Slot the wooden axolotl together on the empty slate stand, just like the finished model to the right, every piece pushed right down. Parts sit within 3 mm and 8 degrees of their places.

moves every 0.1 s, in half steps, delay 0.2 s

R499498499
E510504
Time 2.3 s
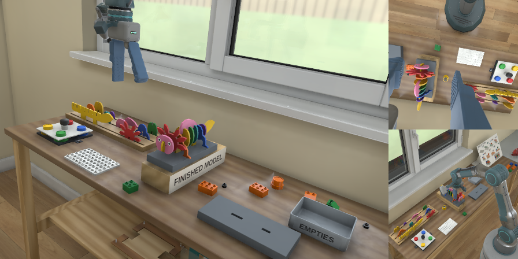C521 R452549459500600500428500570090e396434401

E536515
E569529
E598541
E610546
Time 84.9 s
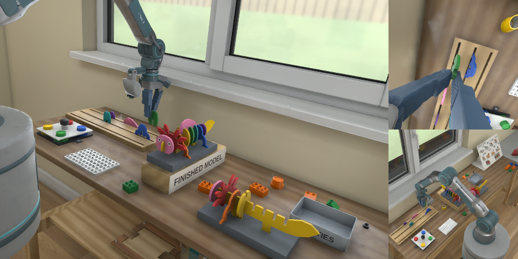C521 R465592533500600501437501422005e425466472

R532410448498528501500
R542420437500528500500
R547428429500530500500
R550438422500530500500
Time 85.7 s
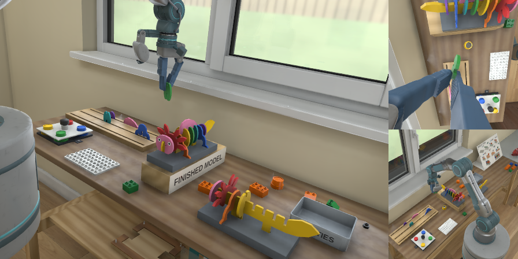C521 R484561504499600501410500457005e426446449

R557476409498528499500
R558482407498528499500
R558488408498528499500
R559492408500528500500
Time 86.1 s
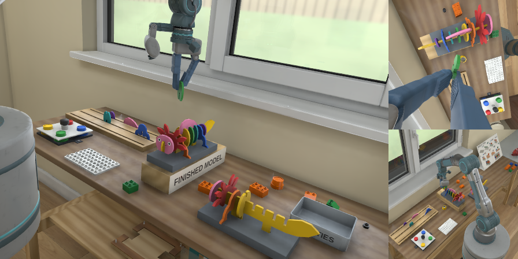C521 R494557487500600501403500474005e430443438

R559496409500528498500
R558500408498528498500
R557504408498528498500
R558508407498528500500
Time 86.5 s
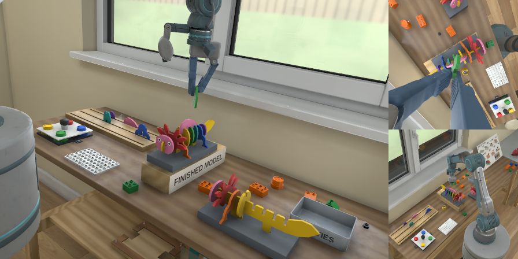C521 R508557465500600501400500497005e435443430

R557510409498528500500
R556514410498528498500
R556516410500528498500
R555520409500528498500
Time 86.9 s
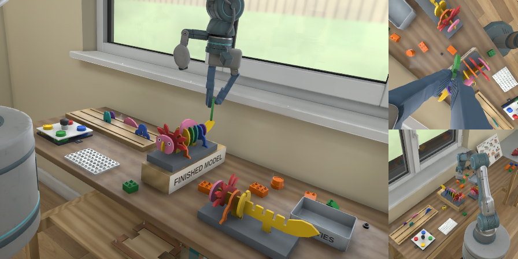C521 R521560446500600501402500518005e443446422

R556522411500528498500
R554528412500528498500
R552530413499528498500
R554534414499528498500
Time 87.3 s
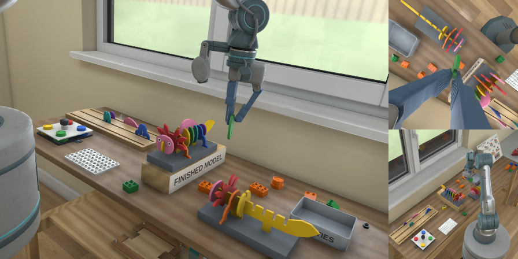C521 R533566427500600501407499538005e451452414

R553536416497528499500
R548546421497528499500
R543552430499528498500
R526548458
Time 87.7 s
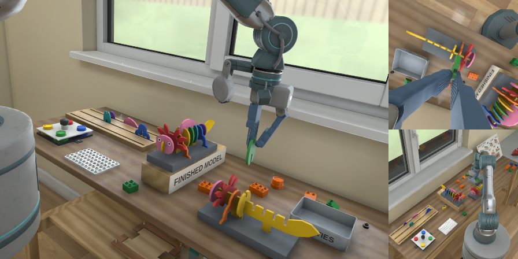C521 R544575410499600501417499556005e461462406

R507534485500506497500
R496514501
R496502501499500498500
hold
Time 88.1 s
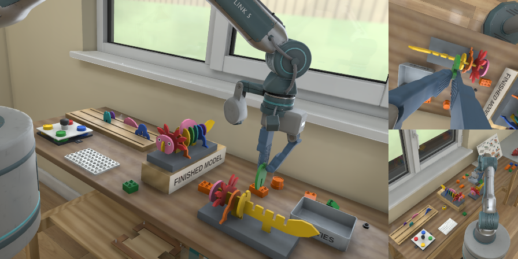C521 R547581406501600501420500560005e465467404

hold
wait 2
R494496502
R495496504
R495496504
